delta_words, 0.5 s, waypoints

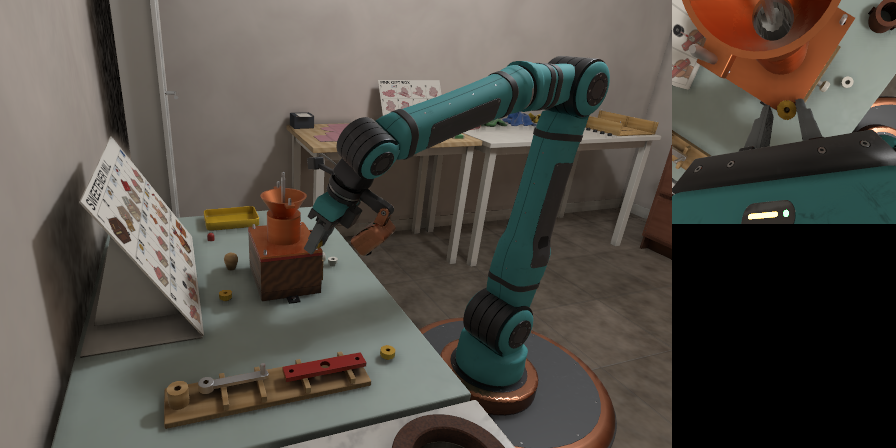R -22 391 821, -38 91 20, 46 0 89, 33. Base. Camera 506, 2 39 92, 100 -4 0

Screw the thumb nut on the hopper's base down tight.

R right 4 near 32 tipaway 0 close 1 B500500500
